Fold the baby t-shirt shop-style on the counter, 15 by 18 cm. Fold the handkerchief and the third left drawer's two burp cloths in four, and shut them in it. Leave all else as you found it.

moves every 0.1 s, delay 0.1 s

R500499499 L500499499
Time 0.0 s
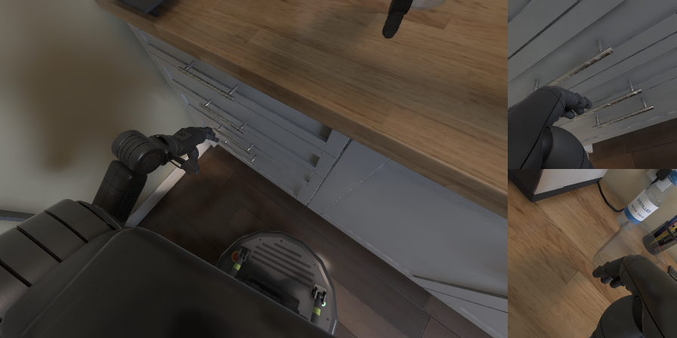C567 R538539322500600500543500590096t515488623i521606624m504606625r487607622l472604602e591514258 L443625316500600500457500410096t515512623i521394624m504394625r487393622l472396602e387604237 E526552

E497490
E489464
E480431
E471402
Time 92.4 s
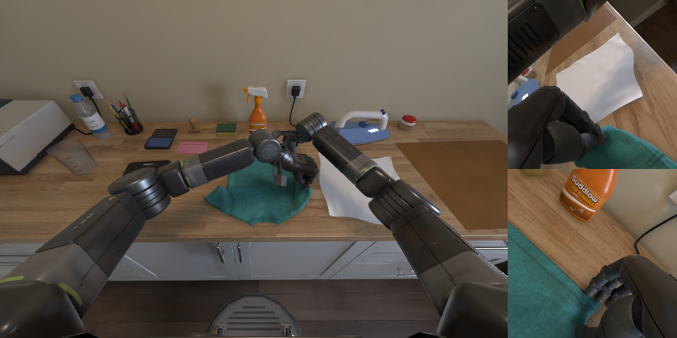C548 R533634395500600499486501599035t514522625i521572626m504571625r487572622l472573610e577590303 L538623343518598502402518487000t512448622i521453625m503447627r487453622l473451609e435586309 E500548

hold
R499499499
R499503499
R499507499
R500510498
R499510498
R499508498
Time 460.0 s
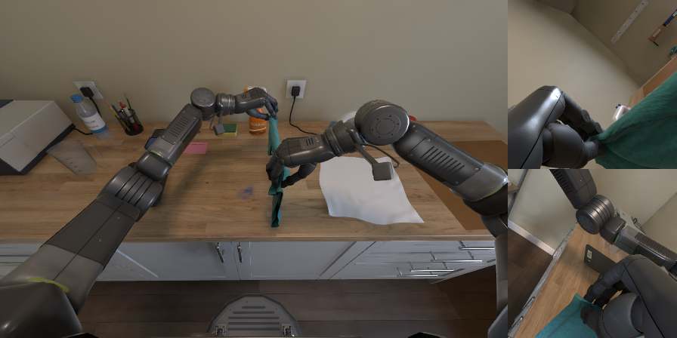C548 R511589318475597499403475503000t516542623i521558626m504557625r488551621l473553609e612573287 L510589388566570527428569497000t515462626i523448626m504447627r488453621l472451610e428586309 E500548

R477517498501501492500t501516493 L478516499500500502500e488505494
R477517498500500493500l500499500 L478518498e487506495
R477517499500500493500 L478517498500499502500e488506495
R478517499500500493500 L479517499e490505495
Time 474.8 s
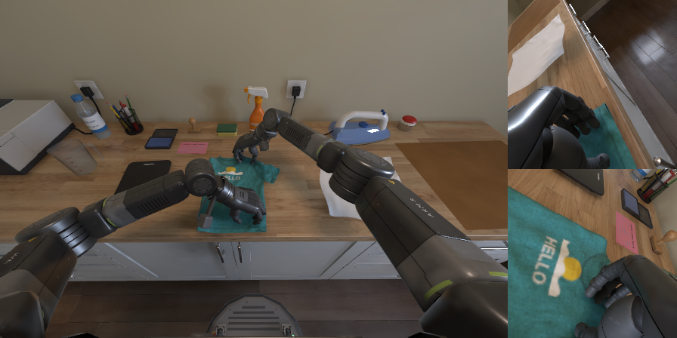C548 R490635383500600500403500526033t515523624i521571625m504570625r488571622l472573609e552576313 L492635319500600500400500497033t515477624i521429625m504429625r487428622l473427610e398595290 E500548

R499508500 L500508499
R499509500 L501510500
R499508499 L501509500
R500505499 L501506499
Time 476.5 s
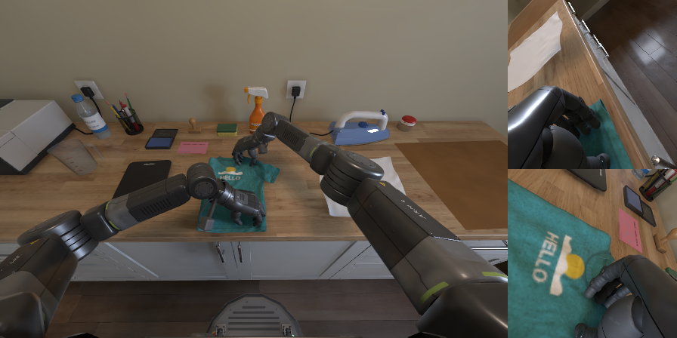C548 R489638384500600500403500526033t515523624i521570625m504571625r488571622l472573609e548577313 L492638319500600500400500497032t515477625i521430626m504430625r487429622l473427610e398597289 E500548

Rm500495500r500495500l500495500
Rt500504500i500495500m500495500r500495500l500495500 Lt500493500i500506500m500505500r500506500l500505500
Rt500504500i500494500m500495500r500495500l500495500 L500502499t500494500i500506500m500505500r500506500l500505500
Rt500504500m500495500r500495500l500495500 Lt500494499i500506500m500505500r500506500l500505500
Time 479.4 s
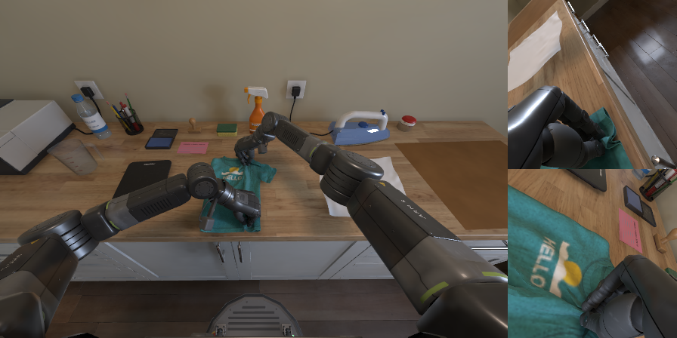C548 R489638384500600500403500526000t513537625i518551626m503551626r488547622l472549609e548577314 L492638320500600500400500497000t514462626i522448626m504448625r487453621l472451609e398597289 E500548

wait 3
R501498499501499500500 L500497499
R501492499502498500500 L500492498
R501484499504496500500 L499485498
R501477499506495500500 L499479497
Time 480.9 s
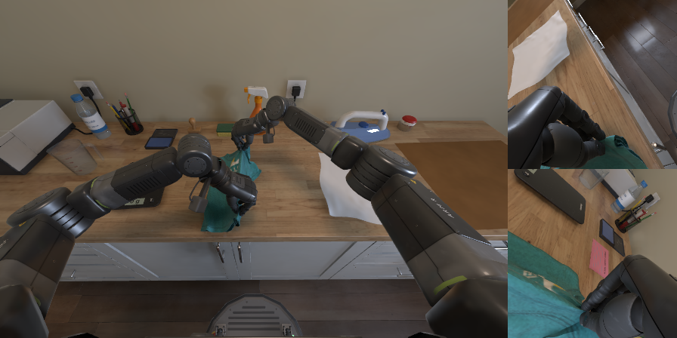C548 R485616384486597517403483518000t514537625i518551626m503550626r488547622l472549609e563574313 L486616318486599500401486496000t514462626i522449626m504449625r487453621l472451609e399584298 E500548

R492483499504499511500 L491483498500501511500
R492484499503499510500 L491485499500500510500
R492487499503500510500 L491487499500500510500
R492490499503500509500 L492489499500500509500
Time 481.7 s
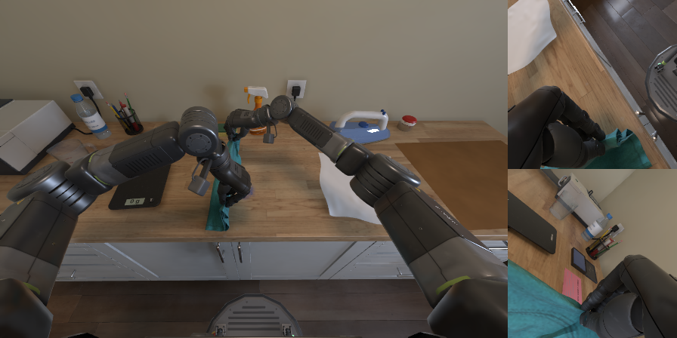C548 R478607385464590524410460515000t514537625i518551626m503550625r488547622l472549609e565579311 L479607319463593500407463496000t514462626i522449626m504449625r487453621l472451609e402575304 E500548

hold
hold
hold
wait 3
R497498498501500501500 L497499499500500501500
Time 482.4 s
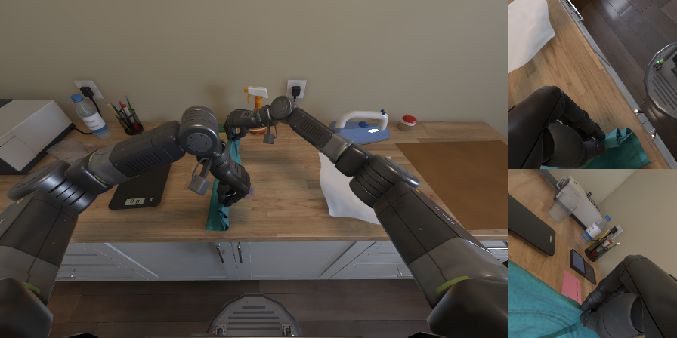C548 R478607385463590524410459515000t514537625i518551626m503550625r488547622l472549609e565579311 L479607319463593500407463496000t514462626i522449626m504449625r487453621l472451609e402575304 E500548

R494499498501500502500 L494499499500500503500
R490499498502499504500 L490499498500500504500
R488499499502499505500 L487500498500500505500
R485499498502499506500 L485500498500500507500
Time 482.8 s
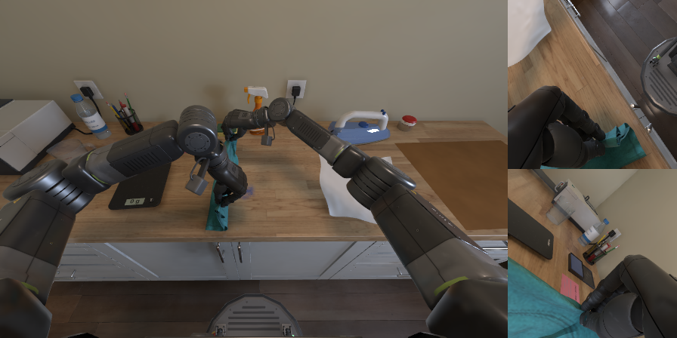C548 R474607384459588526412455513000t514537625i518551626m503550625r488547622l472549609e563581311 L475607319458591500409458496000t514462626i522449626m504449625r487453621l472451609e401574303 E500548

R483500498503500507500 L483500498500500508500
R483501498503500507500 L482501498500500507500
R483500498503500506500 L482502498500500506500
R482502498502499505500 L482504498500500505500
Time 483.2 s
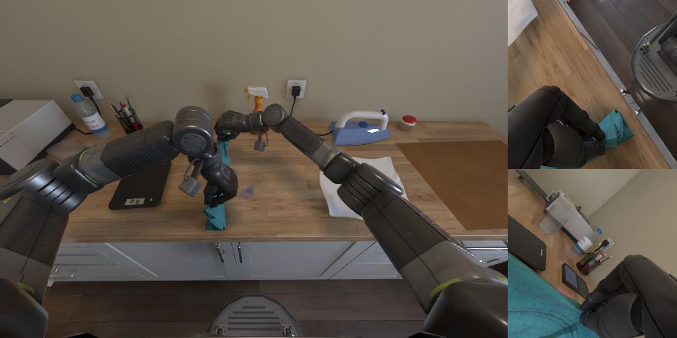C548 R467607384451583528416447511000t514537625i518551626m503550625r488547622l472549609e558585310 L467608318450587500414450496000t514462626i522449626m504449625r487453621l472451609e398573302 E500548

R482505498502499505500 L483506499500500504500
R484508498502500504500 L485507499500500504500
R487508498502500503500 L487507499500500504500
R490506498501500503500 L490506498
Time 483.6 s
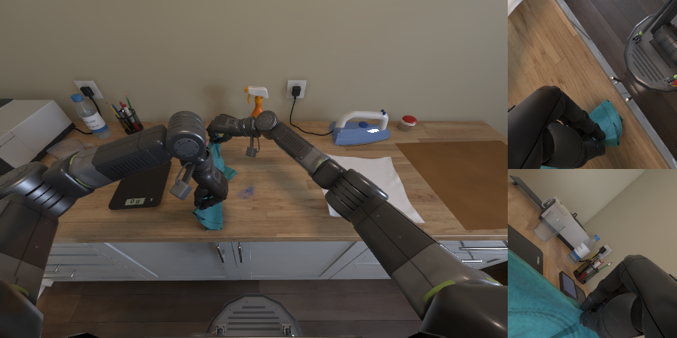C548 R460610384447579530419442509000t514537625i518551626m503550625r488547622l472549609e552588308 L461611318445584500416445497000t514462626i522449626m504449625r487453621l472451609e395573300 E500548

R494504499 L493504498500500502500
R497502499 L497502498
hold
hold
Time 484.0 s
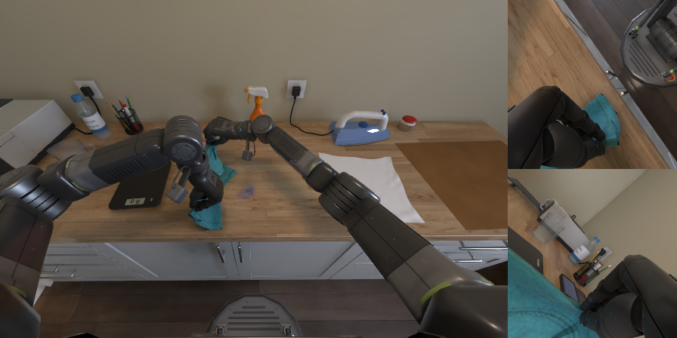C548 R458611384445578530420441509000t514537625i518551626m503550625r488547622l472549609e549589308 L458612318444583500417444497000t514462626i522449626m504449625r487453621l472451609e393573298 E500548

R501498499
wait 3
R501501498501500501500 L503501499
R502505498e498502500 L506503499
R503510499501499502500e497503498 L509507499
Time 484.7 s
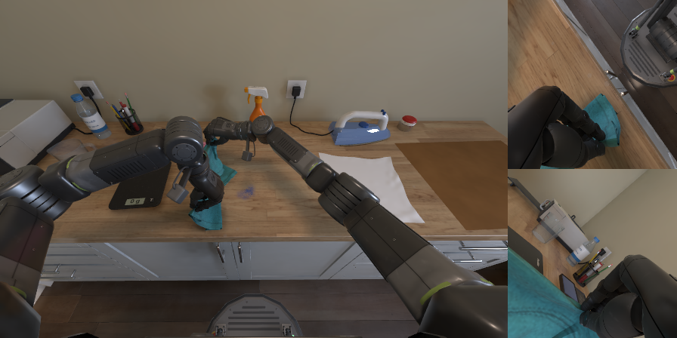C548 R457612384445578530420440508000t514537625i518551626m503550625r488547622l472549609e549590308 L459613318444583500417444497000t514462626i522449626m504449625r487453621l472451609e394574299 E500548

R504513500 L511509500500500501500
R506516499 L513510500
R508516498 L514510500
R512515499 L515511499
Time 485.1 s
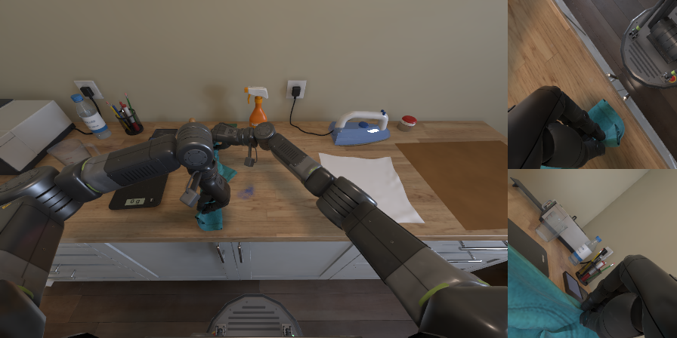C548 R459619384444577530421439507000t514537625i518551626m503550625r488547622l472549609e549593306 L463617319443582500418443497000t514462626i522449626m504449625r487453621l472451609e398576301 E500548

R514514499 L516511499
R515513499 L516510499
R515513499 L516510499
R515512500 L515510499
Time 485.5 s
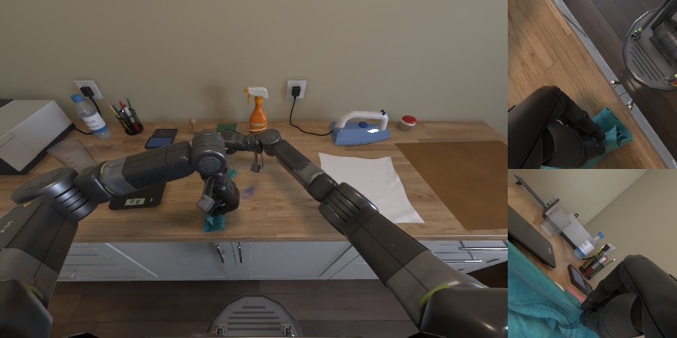C548 R464625384443577530421439507000t514537625i518551626m503550625r488547622l472549609e550595304 L469622319443582500418443497000t514462626i522449626m504449625r487453621l472451609e403579303 E500548

R516512500 L515511499
R517510500 L515511499
R518509499 L515512499
R518508499499499500500 L515511499
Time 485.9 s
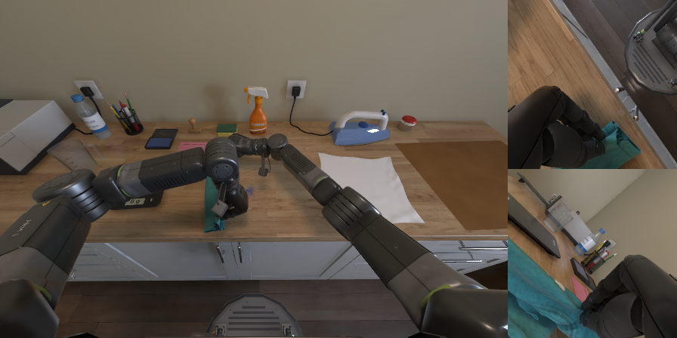C548 R471630384443577530421439507000t514537625i518551626m503550625r488547622l472549609e553598303 L475627319443582500418443497000t514462626i522449626m504449625r487453621l472451609e408582304 E500548

R518507500 L515510499
R518506500499499500500 L515510499
R519506500499500500500 L516509499
R519504500 L517508499
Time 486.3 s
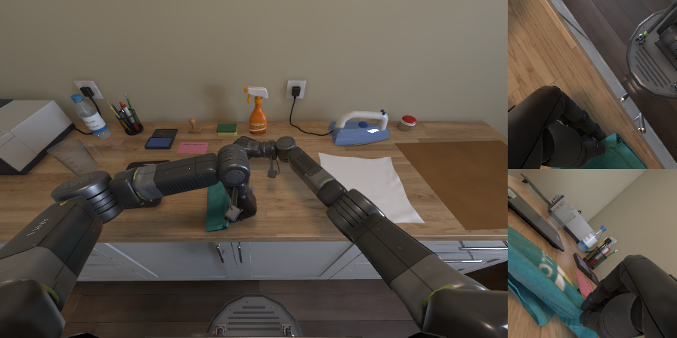C548 R478633385443577529421439507000t514537625i518551626m503550625r488547622l472549609e556598302 L481632319443582500418443497000t514462626i522449626m504449625r487453621l472451609e414584305 E500548

R520504500 L518507499
R520503499 L518506499
R520503499 L517504499
R518502499 L516503498
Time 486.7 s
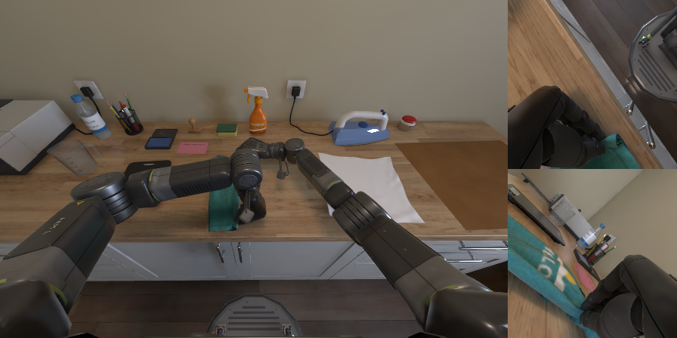C548 R486635385443577529421439508000t514537625i518551626m503550625r488547622l472549609e560600301 L488634319443582500418443497000t514462626i522449626m504449625r487453621l472451609e420586307 E500548

R516501499e510498501 L515502498
R513500499 L512501499
R510499500 L509501499
L504500499
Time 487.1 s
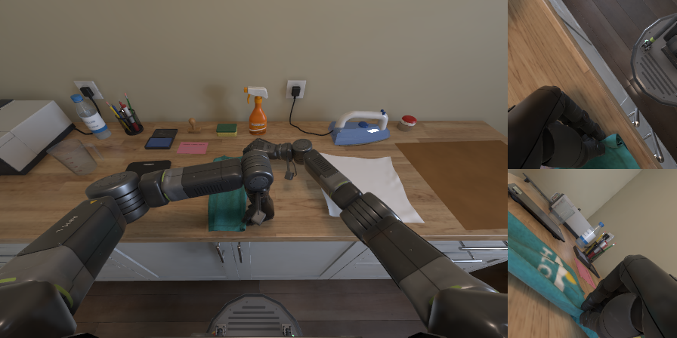C548 R491635385443577528421439508000t514537625i518551626m503550625r488547622l472549609e563599301 L493635319443582500418443497000t514462626i522449626m504449625r487453621l472451609e425587308 E500548

hold
hold
hold
hold
L499499499
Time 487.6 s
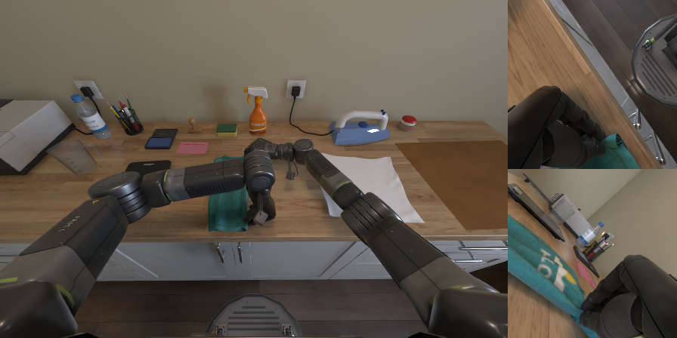C548 R492635385443577528421439508000t514537625i518551626m503550625r488547622l472549609e563599301 L493635319443582500418443497000t514462626i522449626m504449625r487453621l472451609e425587308 E500548

hold
R499499499
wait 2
R500498499
L499499499
R498495499 L498497499
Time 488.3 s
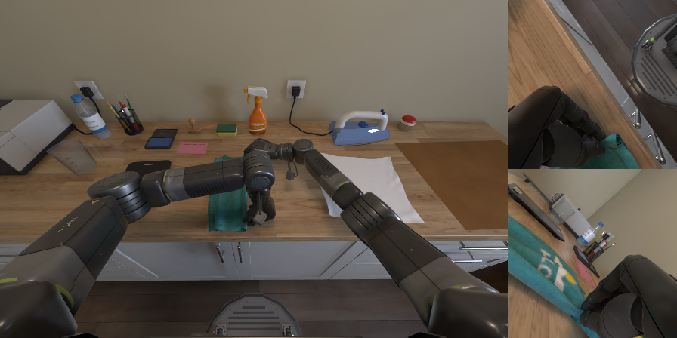C548 R492635385443577528421439508000t514537625i518551626m503550625r488547622l472549609e563599301 L493635319443582500418443497000t514462626i522449626m504449625r487453621l472451609e425587308 E500548

R496491499500500499500 L497493499e496494502
R494485498500500498500 L495489499500500499500
R492481498500500498500 L493486499
R489478498499501498500 L491485499500500498500
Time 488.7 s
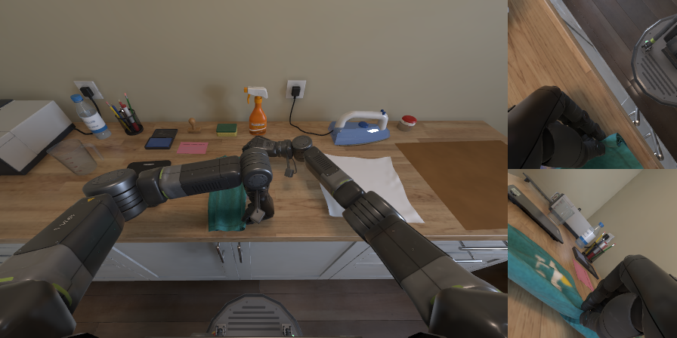C548 R490631385445578528420441508000t514537625i518551626m503550625r488547622l472549609e565598302 L491632319444583500417444497000t514462626i522449626m504449625r487453621l472451609e423585308 E500548

R486477498499501497500 L490483498501500498500
R484477498500501497500 L488484498501500498500
R483479498 L488484499500500498500
R481479498501501499500 L487485499500500498500
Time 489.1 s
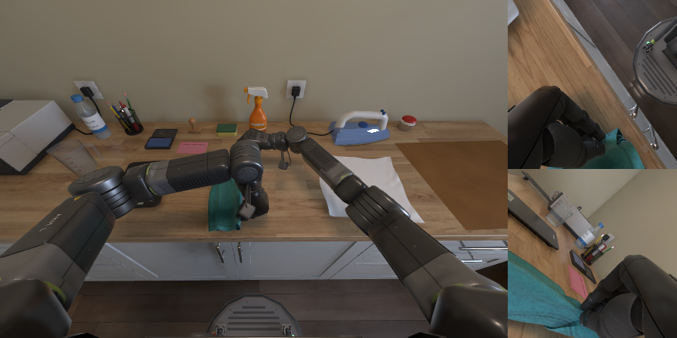C548 R484622384448580528418444509000t514537625i518551626m503550625r488547622l472549609e566595304 L487626319446584501416447497000t514462626i522449626m504449625r487453621l472451609e417582308 E500548

R480481498 L486486499500500498500
R479483498500501499500 L484488498
R478485498500500498500 L483489498499500499500
R476489497501500499500e488490507 L483489498
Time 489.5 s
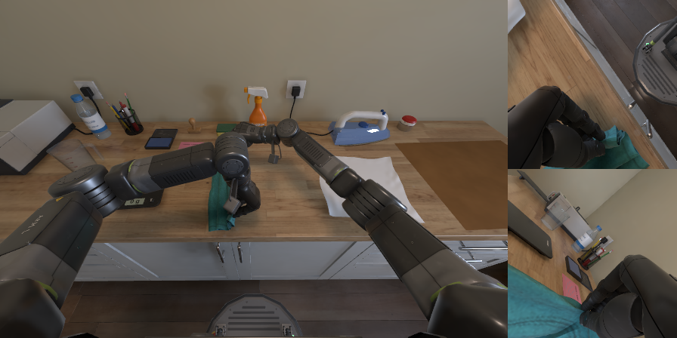C548 R475616384450581529417445510000t514537625i518551626m503550625r488547622l472549609e562592306 L481621319448586501414448497000t514462626i522449626m504449625r487453621l472451609e411580306 E500548

R475493498 L483490499500500499500
R474497497501501502500 L483491499500500500500
R474498497502500503500 L483492499500500501500
R475500496502500504500 L483492499500500503500
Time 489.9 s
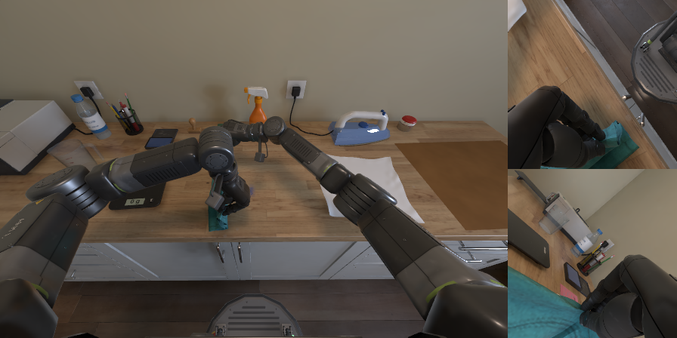C548 R466614384449580530418444510000t514537625i518551626m503550625r488547622l472549609e558590307 L475618319449586500414449497000t514462626i522449626m504449625r487453621l472451609e406579304 E500548

R475501496502500504500 L483493499500500504500
R476504496502499504500 L483494499500500504500
R478506497502499505500e478502498 L483495499500500504500
R482510497501499505500e480501499 L484498500500500504500
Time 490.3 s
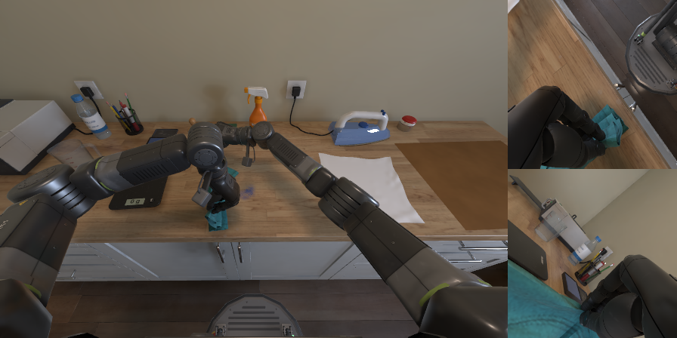C548 R455616383443576532421439507000t514537625i518551626m503550625r488547622l472549609e547592306 L467616319445583500417445497000t514462626i522449626m504449625r487453621l472451609e401576302 E500548

R486512498501499504500e483500498 L486500501500500503500
R491511497501499503500e486500499 L490502500500500503500
R494509498 L494501500
R498504498500500501500 L497501499500500502500
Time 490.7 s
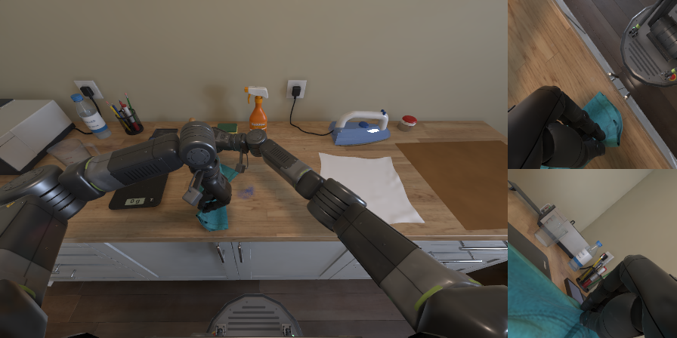C548 R450621382440573532424435506000t514537625i518551626m503550625r488547622l472549609e542592306 L462616319442581501419442497000t514462626i522449626m504449625r487453621l472451609e398575301 E500548

R500501498500500501500
L501499499
hold
hold
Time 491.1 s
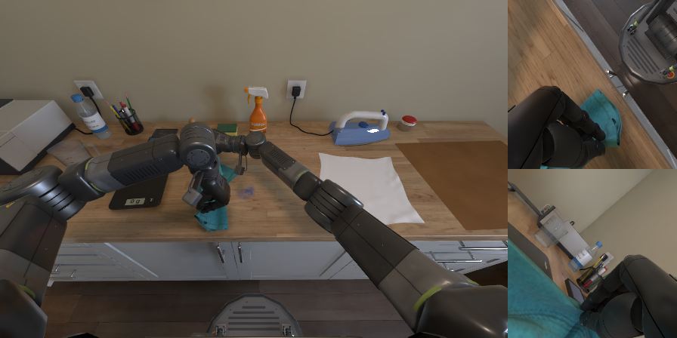C548 R450621382439573532424435506000t514537625i518551626m503550625r488547622l472549609e541593305 L462616319441581500419441497000t514462626i522449626m504450625r487453621l472451609e398575301 E500548

hold
hold
R502498499 L502499499
R503498499
L502499499
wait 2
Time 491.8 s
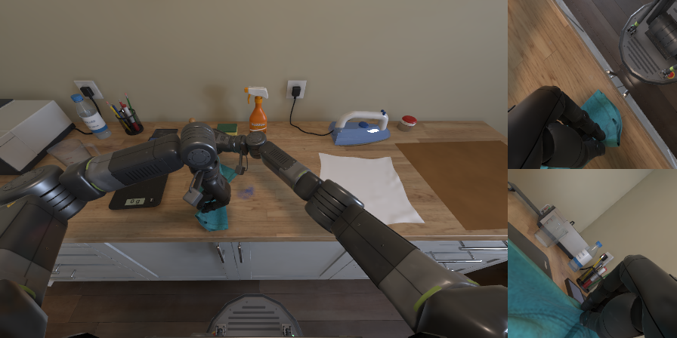C548 R450621382439573532424435506000t514537625i518551626m503550625r488547622l472549609e542593305 L462616320441581500419441497000t514462626i522449626m504450625r487453621l472451609e398575301 E500548

hold
R502502498 L504499499
R503505498 L507500499
R506509499e501499501 L511501499501500499500
R508511499e503498502 L514502500
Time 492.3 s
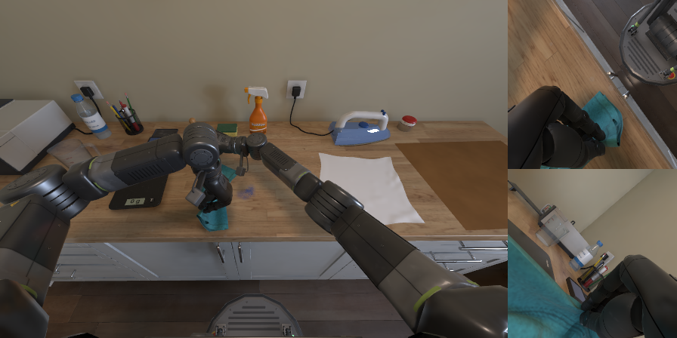C548 R451624382439573531425435506000t514537625i518551626m503550625r488547622l472549609e542593305 L464617320441581501419441497000t514462626i522449626m504450625r487453621l472451609e400576302 E500548

R512512500500500499500e506498502 L516504500
R515512500499500499500e508500501 L517505500
R518510500499500498500e511500501 L517505499500499499500
R519508500499500498500 L518505499
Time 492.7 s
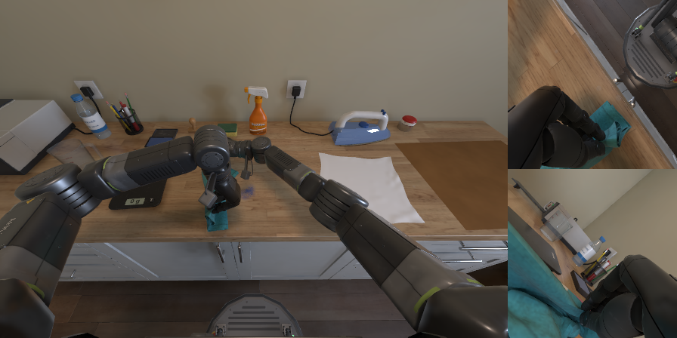C548 R456629382440574531423436506000t514537625i518551626m503550625r488547622l472549609e546593306 L470619320442581501419442496000t514462626i522449626m504450625r487453621l472451609e405577304 E500548

R520505500499500498500 L517506499500500499500
R520505500498500499500 L517507499
R521504500499500499500 L516507499
R520504500499500499500 L516508498
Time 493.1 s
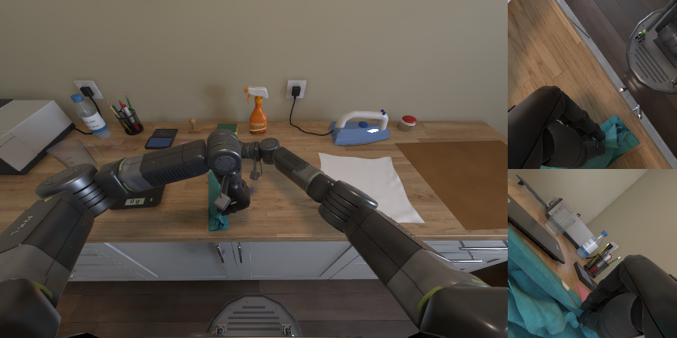C548 R464631383442576529422438507000t514537625i518551626m503550625r488547622l472549609e551594305 L477622320443582500418443496000t514462626i522449626m504450625r487453621l472451609e410580306 E500548

R521503501499500499500 L514510498
R521503501499500499500 L514511497
R521503501 L513511497
R520502500499499499500 L513511498
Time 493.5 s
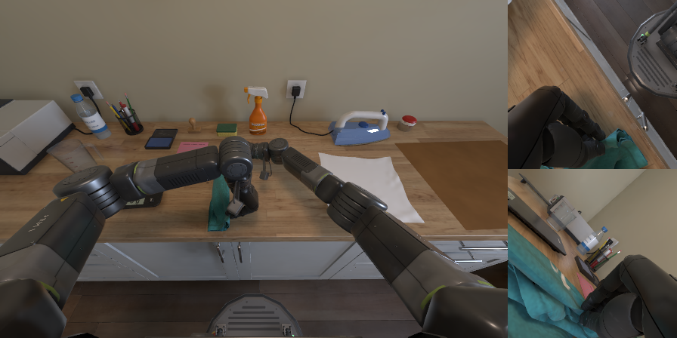C548 R472633383443577529421439508000t514537625i518551626m503550625r488547622l472549609e556595305 L482627319443582500418443496000t514462626i522449626m504450625r487453621l472451609e415582307 E500548

R520501500 L513511498
R521501500 L514511498
R521502501e512498499 L515510498
R521501500 L515509498
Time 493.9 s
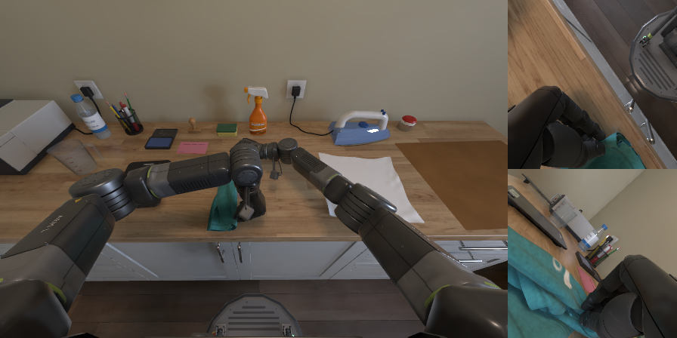C548 R479634384443578528421439508000t514537625i518551626m503550625r488547622l472549609e559595304 L487631319443582500418443496000t514462626i522449626m504450625r487453621l472451609e419584307 E500548

R520501500 L513508499
R517501500 L512507499
R513501500 L510506498
R509500499 L507504498
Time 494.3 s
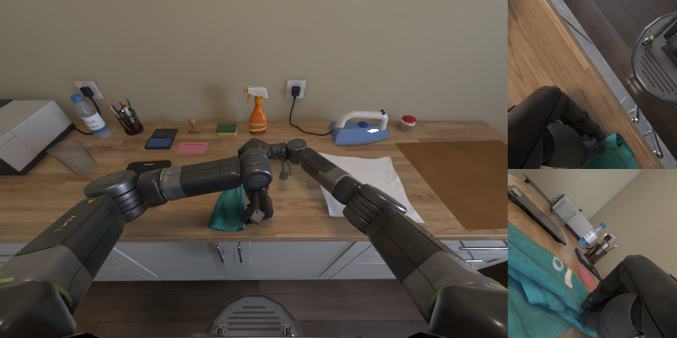C548 R487635384443578527421439508000t514537625i518551626m503550625r488547622l472549609e564595304 L492635319443582500418443496000t514462626i522449626m504450625r487453621l472451609e425587308 E500548

R505499499 L503502499
hold
hold
hold
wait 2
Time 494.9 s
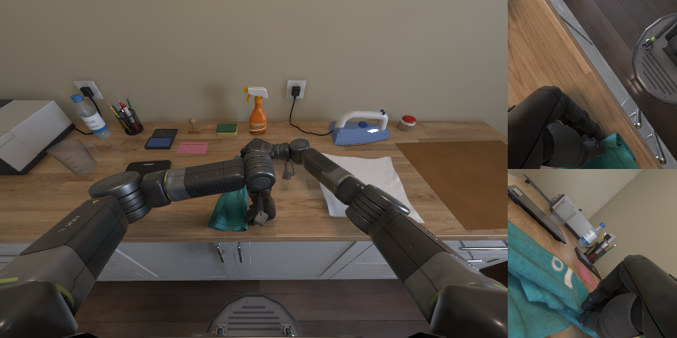C548 R488635384443578527421439508000t514537625i518551626m503550625r488547622l472549609e565595304 L493635319443582500418443496000t514462626i522449626m504450625r487453621l472451609e425587308 E500548

L499499499
L498499499
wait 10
L500498499
R500496499500501499500 L499495499500500499500
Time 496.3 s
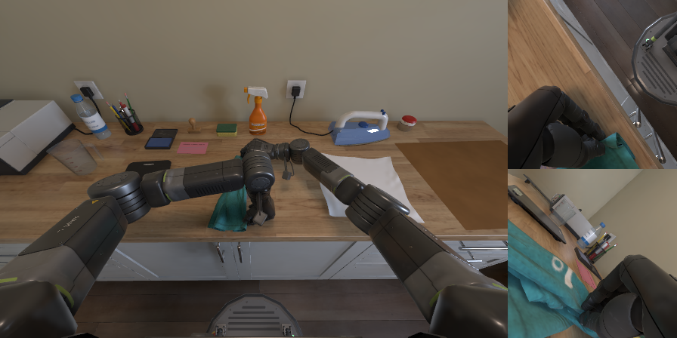C548 R488635384443578527421439508000t514537625i518551626m503550625r488547622l472549609e565595304 L493635319443582500418443496000t514462626i522449626m504450625r487453621l472451609e425587308 E500548

R499492499 L497491498500500498500
R499486499500501498500 L494487498500500497500
R497482499500501497500 L492484499500500497500
R496479500500501495500 L490481499500500496500
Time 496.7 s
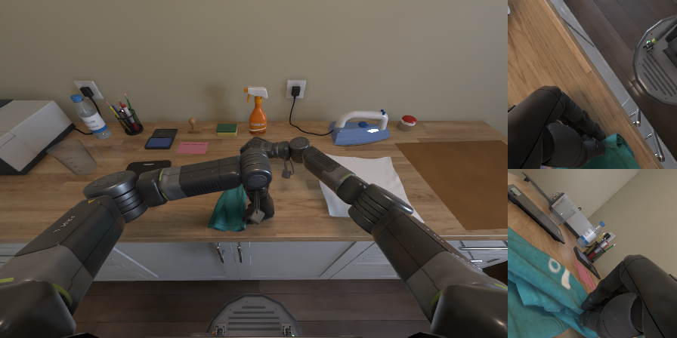C548 R488633384445579528420441509000t514537625i518551626m503550625r488547622l472549609e567594304 L492633319445583500417445496000t514462626i522449626m504450625r487453621l472451609e423586308 E500548

R494477499500501495500 L489479499499500495500
R494477499499501494500e508479509 L487478498499500494500
R492477499498501494500e505476511 L485479499500500494500e478491496
R489478500498501494500 L484481499500500494500e475492494
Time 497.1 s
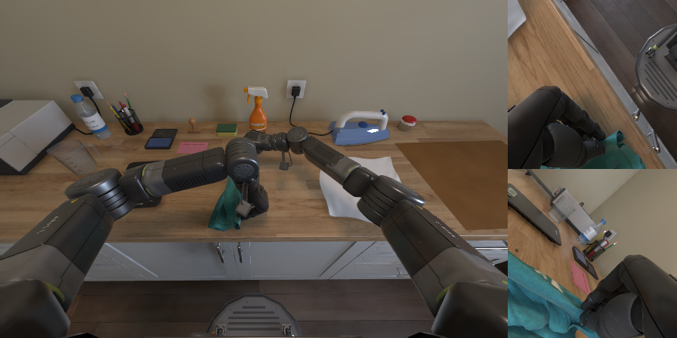C548 R486624384452583528416448511000t514537625i518551626m503550625r488547622l472549609e572585307 L487624319452587500413452497000t514462626i522449626m504450625r487453621l472451609e414583306 E500548

R488480499498501493500 L483482498500500494500
R487482499498501493500 L483484498500500494500
R487484499498500495500 L484486498500500495500
R489488499499500496500 L487489499499499496500
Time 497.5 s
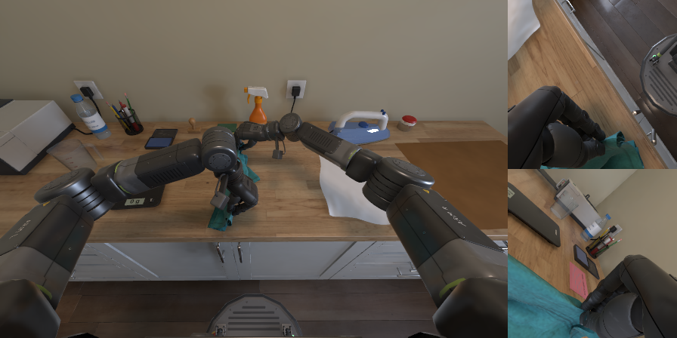C548 R482617384460588526411456514000t514537625i518551626m503550625r488547622l472549609e570577311 L481618319459591500409459497000t514462626i522449626m504449625r487453621l472451609e405580303 E500548

R492491499499500497500 L491492499499499497500
L496496499500500498500
hold
R501499499
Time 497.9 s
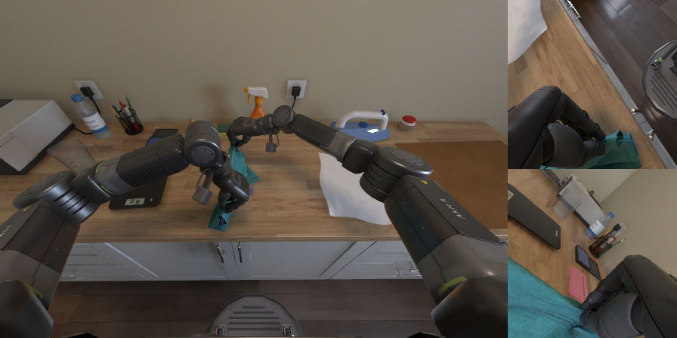C548 R479614385463590524410459514000t514537625i518551626m503550625r488547622l472549609e568574312 L478615319463593500407463497000t514462626i522449626m504449625r487453621l472451609e402580301 E500548

hold
hold
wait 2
R500499499
hold
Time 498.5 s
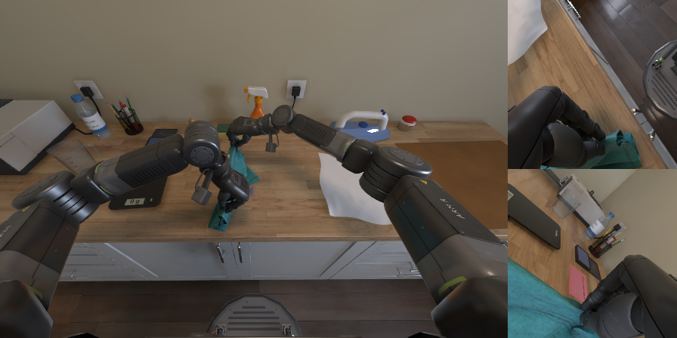C548 R479614385463590524410459514000t514537625i518551626m503550625r488547622l472549609e568574312 L478615319463593500407463497000t514462626i522449626m504449625r487453621l472451609e402580301 E500548

R500499499
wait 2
R504499499 L503500498500500501500
R507499499501500502500 L507501498500500503500
R512501499501500504500 L512502499500500505500
R516502499502499505500 L515503499500500506500
